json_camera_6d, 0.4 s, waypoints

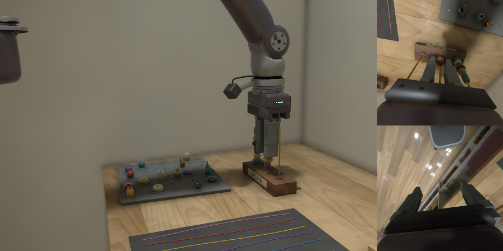R -228 50 141, 4 98 21, 49 -20 85, 94. L 167 51 742, 3 98 21, -26 -19 95, 25. Base. Camera 291, -4 -98 -21
{"right": {"position": [-0.228, 0.050, 0.141], "rotation": [-0.871, -0.072, 0.485, 0.489, -0.205, 0.848], "gripper": 0.094}, "left": {"position": [0.167, 0.051, 0.742], "rotation": [-0.964, 0.084, -0.252, -0.263, -0.192, 0.945], "gripper": 0.025}, "base": [0.000, 0.000, 0.000]}

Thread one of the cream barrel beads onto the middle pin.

{"right": {"position": [-0.228, 0.050, 0.141], "rotation": [-0.871, -0.071, 0.486, 0.489, -0.206, 0.848], "gripper": 0.094}, "left": {"position": [0.117, 0.042, 0.748], "rotation": [-0.964, 0.084, -0.251, -0.263, -0.192, 0.945], "gripper": 0.025}, "base": [0.000, 0.000, 0.000]}
